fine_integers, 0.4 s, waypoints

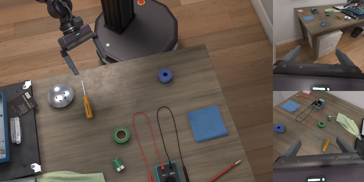R 239 -623 952, 69 -32 -65, -23 -95 22, 110. L 345 65 959, 24 -85 -47, -97 -26 -3, 110. Camera 731 -1031 1969, -26 35 -90, 84 54 -4
23858,-62282,95211,26043,-1813,11157,11000,34548,6476,95868,17848,-14006,11094,11000

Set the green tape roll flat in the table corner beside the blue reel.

34199,-68771,87941,27038,-4448,10660,7800,34519,6500,95854,17836,-14003,11109,11000
